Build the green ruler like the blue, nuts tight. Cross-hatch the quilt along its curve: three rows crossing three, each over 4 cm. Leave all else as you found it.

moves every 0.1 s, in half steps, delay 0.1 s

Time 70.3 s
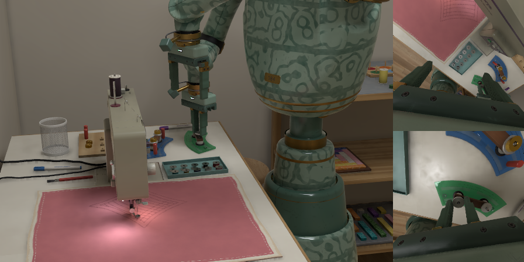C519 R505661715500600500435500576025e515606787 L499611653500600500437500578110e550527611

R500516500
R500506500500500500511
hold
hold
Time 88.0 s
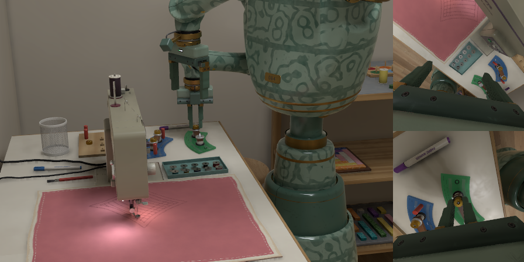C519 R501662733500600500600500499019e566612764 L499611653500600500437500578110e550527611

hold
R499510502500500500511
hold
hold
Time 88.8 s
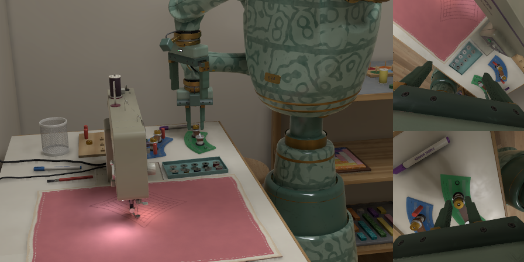C519 R501663733500600500600500504030e565612765 L499610653500600500437500578110e550527611

R500492500500388500500
R500498500500386500500
R502500501499384497500e427480589
R502500501499384497500
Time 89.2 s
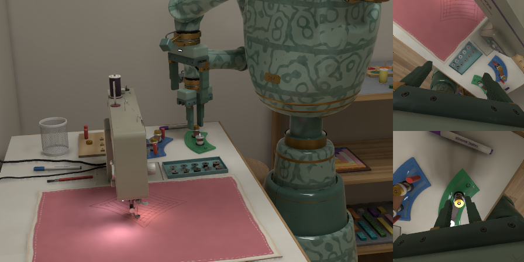C519 R501662733499600500565500576030e557611778 L499610653500600500437500578110e550527611

R502500501499384497500
R500500500498384499500
R500498500498386499500
R500498500500384500500
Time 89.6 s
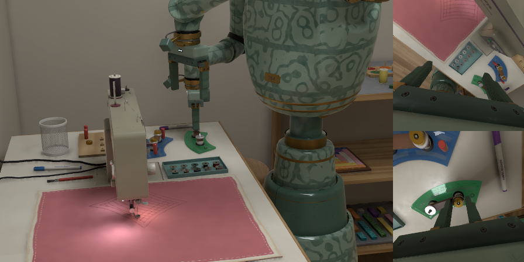C519 R501662733500600500486500599030e540605794 L499611653500600500437500578110e550527611

R500500500501384498500
R500500500501386498500
R500498500499384497500
R503498499499384497500
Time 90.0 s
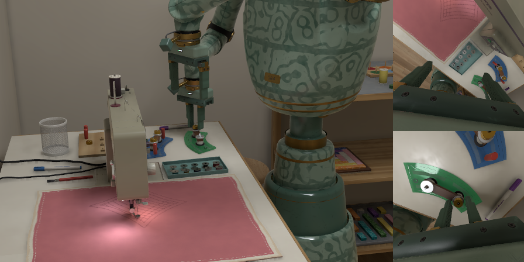C519 R502662733500600500416499554030e523598801 L499611653500600500437500578110e550527611

R502500501499384497500e445472507
R500500500500382500500
R501498498500384500500
R503498499501384498500
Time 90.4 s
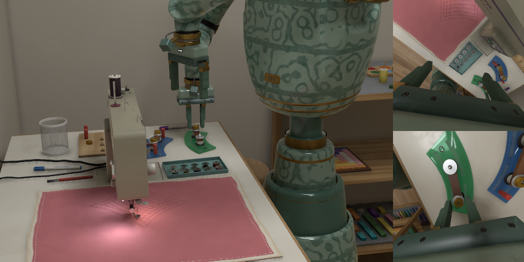C519 R502662733500600500404500470030e511591803 L499611653500600500437500578110e550527611

R502500501501386498500
R500500500499384497500e468480497
R500498500499382497500
R502498501501384498500
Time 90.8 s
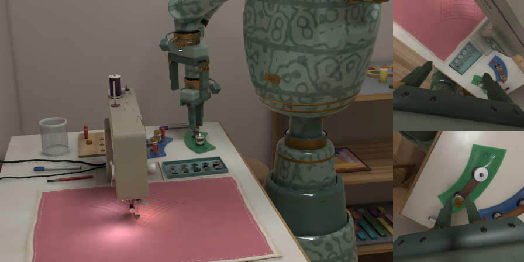C519 R502662733500600500460500408030e502587802 L499611653500600500437500578110e550527611

R502500501500386500500
R501500498500384500500
R501498498501384498500
R502498501501392498500
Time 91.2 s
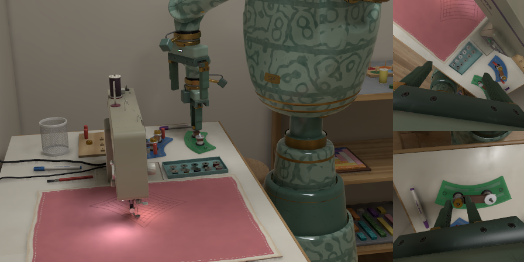C519 R502662732499600500542500409030e496583801 L499611653500600500437500578110e550527611

R502500501499430497500
R500500500498474499500
R500500500500496500500
hold
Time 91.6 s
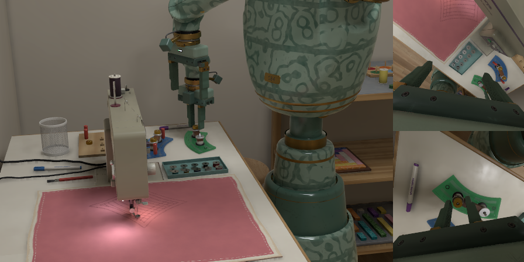C519 R502662733500600500576500435030e493581800 L499611653500600500437500578110e550527611

hold
hold
R499498502500500500471
hold
hold
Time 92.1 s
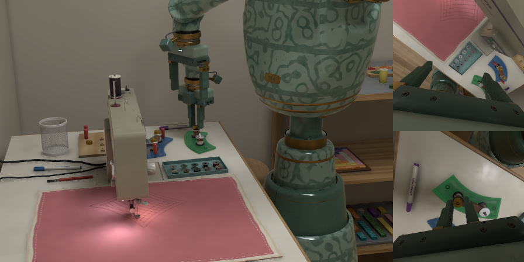C519 R502662733500600500576500435019e493581800 L499611653500600500437500578110e550527611

hold
R500500500500508500500
R500504500500548500500e516510504
R500506500499592502500
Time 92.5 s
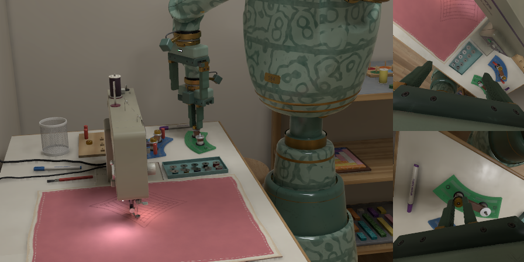C519 R502662733500600500572500430019e493581800 L499610653500600500437500578110e550527611

R500508500499612502500
R500508500499616502500
R500508500500618500500
R500508500500620500500e534524506
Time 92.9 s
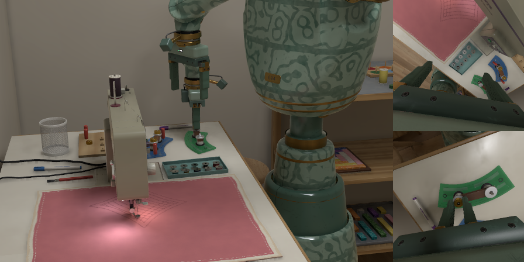C519 R502662732500600500499500400019e497584801 L499611653500600500437500578110e550527611

R499508502499616502500e539524506
R499508502499618502500e542524505
R499508502501618503500e544526504
R499508502502618501500e548530501
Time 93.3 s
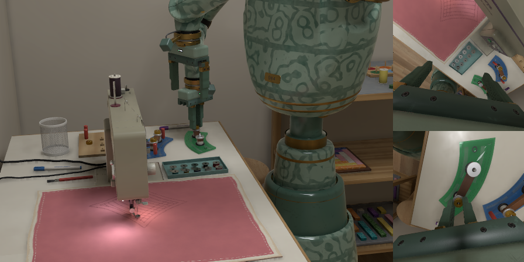C519 R502662732500600500424500435019e504588803 L499610653500600500437500578110e550527611

R499508502500620500500e552530500
R499508502499618502500e557530498
R499508502499618502500e561532494
R499508502500618500500e566534487
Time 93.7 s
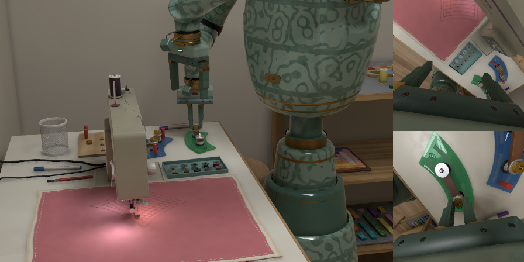C519 R502662732500600500401500515019e514593803 L499611653500600500437500578110e550527611

R501508503502618501500
R502508501502618501500
R502508501500618500500
R502508501499616502500e584536460
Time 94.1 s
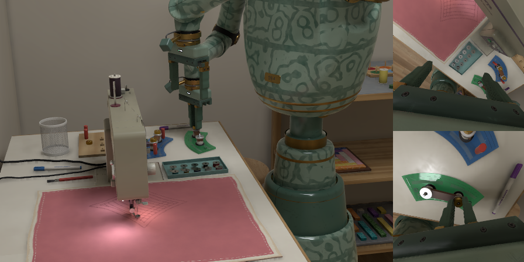C519 R501662733500600500447500585019e528600800 L499611653500600500437500578110e550527611

R502508501501620503500
R502508501500620500500
R502510501500618500500
R502510501500616500500
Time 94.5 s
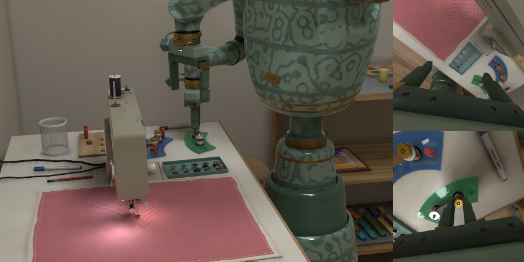C519 R501662733500600500531500595018e546607790 L499611653500600500437500578110e550527611

R502510501500618500500
R501510498500620500500
R501510498500618500500e554510414
R503510499500610500500e529502452
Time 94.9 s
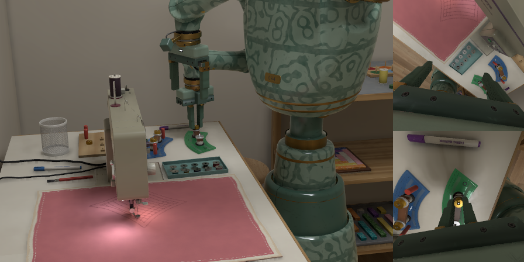C519 R501662733500600500592500540018e562612772 L499610653500600500437500578110e550527611

R501510498500572500500e509500484
hold
R500510500500506500500
hold
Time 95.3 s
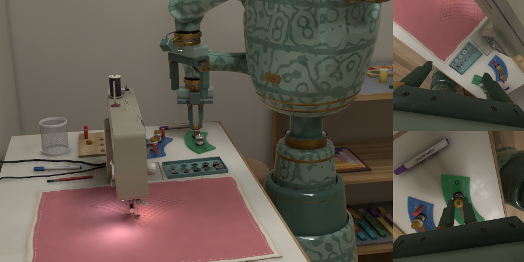C519 R501662733500600500600500499018e566612765 L499610653500600500437500578110e550527611

R501510498500500500511
hold
R500508500
hold
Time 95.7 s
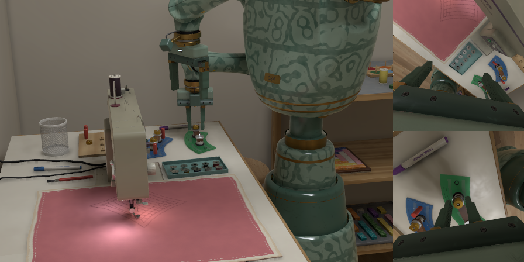C519 R501663733500600500600500498029e566612766 L499611653500600500437500578110e550527611

R500496500500492500500
R500494500500452500500e493500512
R500492500500410500500
R500494500500388500500
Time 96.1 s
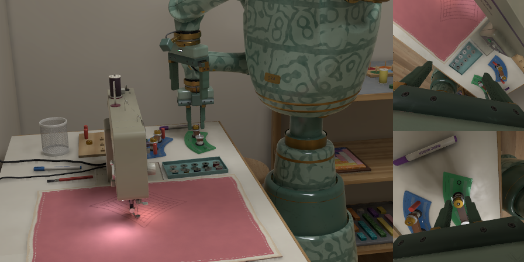C519 R501663733500600500598500522029e565612767 L499611653500600500437500578110e550527611

R502498501499384497500e433484591
R502500501499384497500
R500500500498384499500
R500498500498384499500
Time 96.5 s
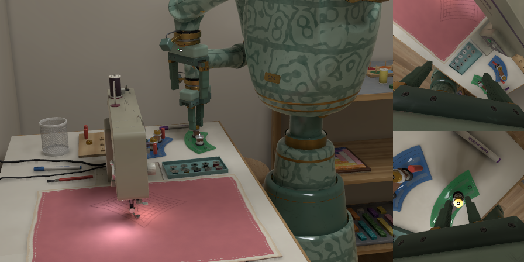C519 R501662733500600500547500588029e552609784 L499610653500600500437500578110e550527611

R500498500501386498500
R500500500501384498500
R500500500499384497500
R502498501499386497500
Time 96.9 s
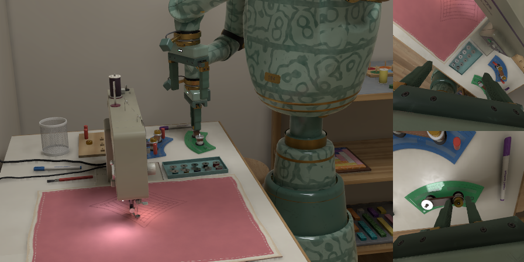C519 R502662733500600500464499593029e535603796 L499611653500600500437500578110e550527611

R500498500498384499500
R500500500498384499500
R500500500501384498500
R500500500501386498500
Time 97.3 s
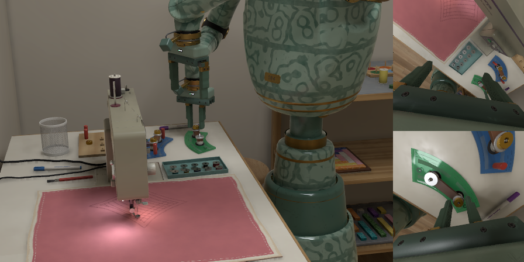C519 R502662733500600500406500534029e519595802 L499611653500600500437500578110e550527611

R500498500499384497500e451474503
R502498501499384497500
R502498501500384500500
R500500500500382500500
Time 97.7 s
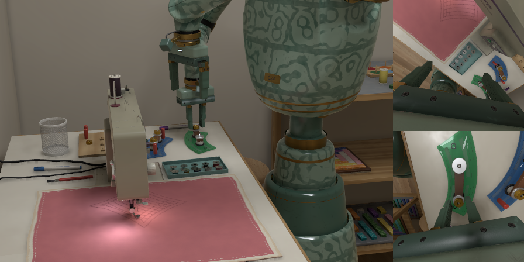C519 R502662733500600500413500451029e508590803 L499611653500600500437500578110e550527611

R501500498501382498500
R500498500501384498500
R502498501499384497500
R502500501499384497500e480486496
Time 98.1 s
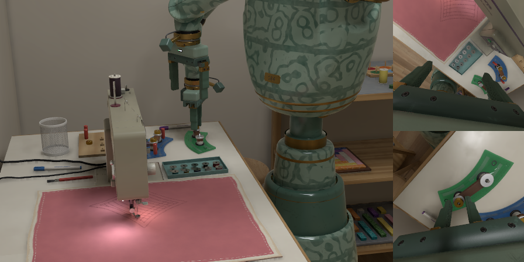C519 R502662733500600501480501402029e499585801 L499611653500600500437500578110e550527611

R500500500500384500500
R501500498500384500500
R501498498501390498500
R502498501501430498500
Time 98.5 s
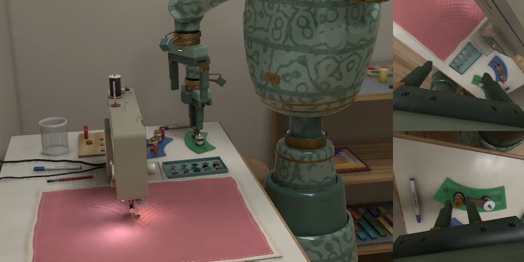C519 R502662733500600500561501421029e495582800 L499611653500600500437500578110e550527611

hold
R502500501498496499500
hold
hold
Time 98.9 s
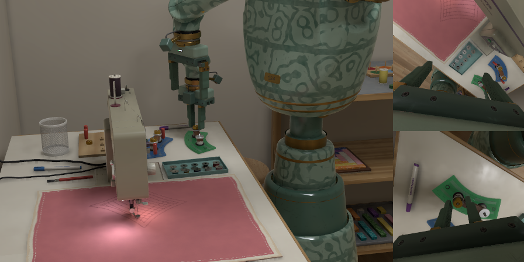C519 R502662733500600500576500435029e493581800 L499611653500600500437500578110e550527611

R498500499
R498500499500500500471
R498498499
hold
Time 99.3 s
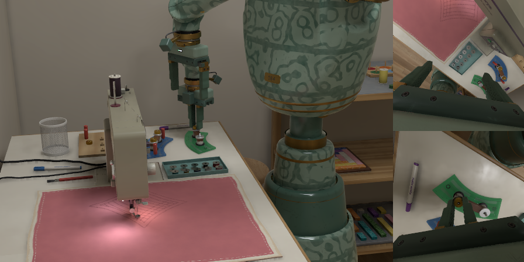C519 R502662732500600500576500435019e493581800 L499611653500600500437500578110e550527611

hold
R500500500500508500500
R500502500500548500500
R502506501499592502500
R502506501501612503500e528522505
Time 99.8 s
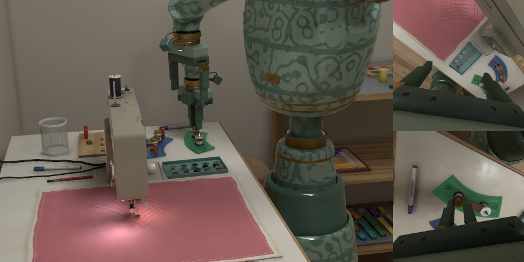C519 R502662732500600500566500425018e493581800 L499610653500600500437500578110e550527611

R502506501500616500500
R502508501500618500500
R502508501500618500500
R500508500500618500500e537524505
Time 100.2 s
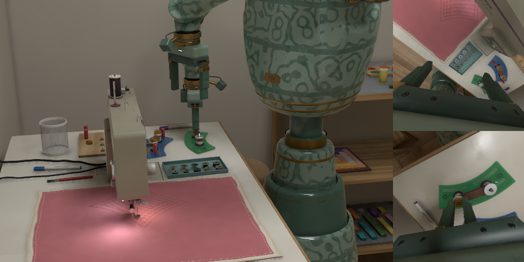C519 R502662732500600500488500401018e498584801 L499611653500600500437500578110e550527611

R500508500501618503500e543528505
R500508500501616503500e544528504
R500508500499618502500e547528503
R500508500499620502500e551528502
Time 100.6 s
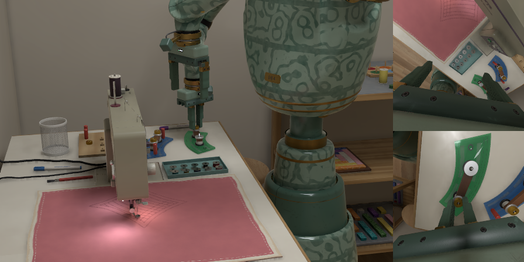C519 R502662732500600500418500443018e506589802 L499610653500600500437500578110e550527611

R500508500499620502500e555530498
R500508500500618500500e561532495
R500508500499616502500e567534491
R502508501499618502500e574536486
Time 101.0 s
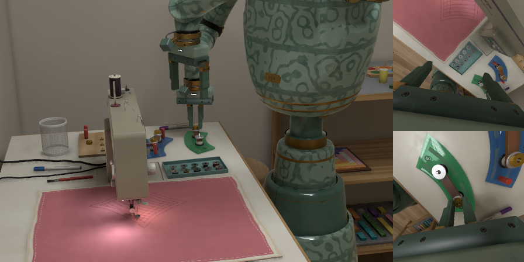C519 R502662732500600500403500525018e516594802 L499611653500600500437500578110e550527611

R502508501499620502500e577536478
R502508501500618500500e580536471
R500508500500616500500
R500508500500618500500
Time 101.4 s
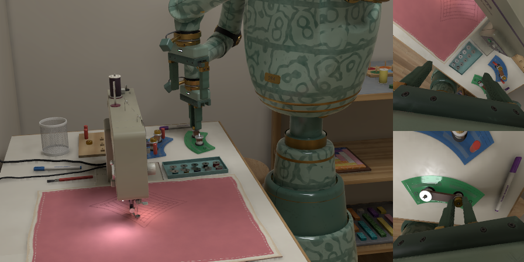C519 R501662733500600500457500590018e532602798 L499610653500600500437500578110e550527611

R502508501502620501500
R502508501502616501500
R502508501502616501500
R502508501502618501500
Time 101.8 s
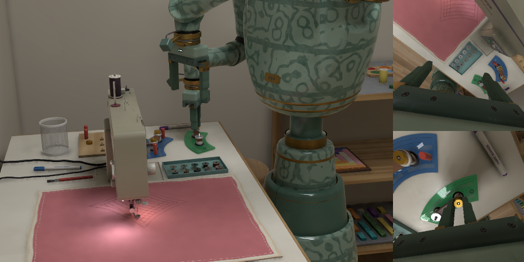C519 R501662733500600500540500592018e549608787 L499611653500600500437500578110e550527611

R500508500500618500500
R502508501500618500500e563510409
R502508501502610501500e540504437
R502508501502570501500e517500470
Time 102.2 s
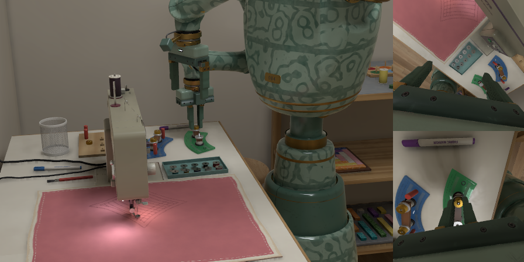C519 R501662733500600500596500530018e564612769 L499610653500600500437500578110e550527611

R502508501500528500500
hold
hold
R502508501500500500511
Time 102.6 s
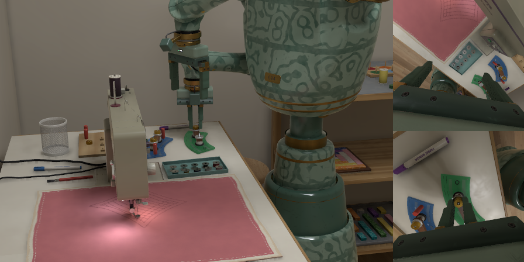C519 R501662733500600500600500499018e566612764 L499611653500600500437500578110e550527611

hold
hold
R500500500
R500496500500474500500e495500507
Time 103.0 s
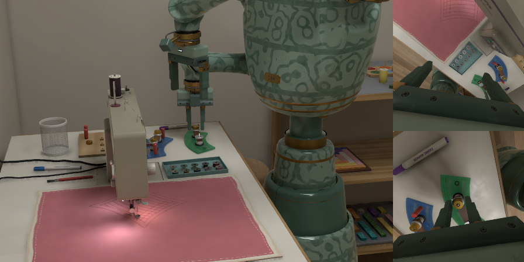C519 R501663733500600500600500498029e566612765 L499611653500600500437500578110e550527611

R500492500500428500500e483500530
R500490500500396500500e462496564
R500494500498384499500e442490586
R499498502499384497500
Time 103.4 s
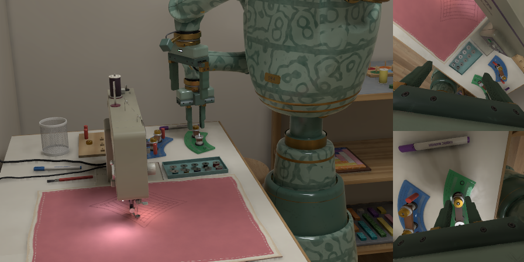C519 R501662733499600500591501542029e562612772 L499611653500600500437500578110e550527611

R500500500501384498500
R500500500500384500500
R502500501499386497500
R502500501499384497500
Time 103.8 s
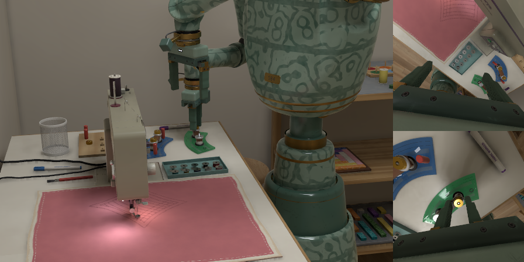C519 R501662733499600500528500596029e547608789 L499611653500600500437500578110e550527611

R500500500499386497500
R500498500498384499500
R500498500498384499500
R500498500501384498500
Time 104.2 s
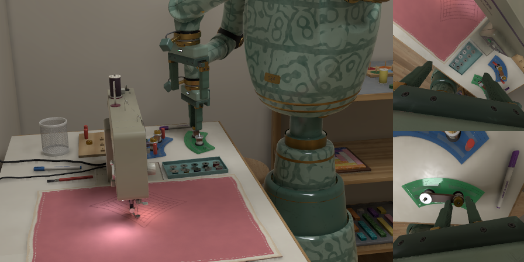C519 R502662733500600500446500584029e530601799 L499611653500600500437500578110e550527611

R500500500501384498500
R500500500501384498500
R500498500499386497500
R500498500499386497500e453472504
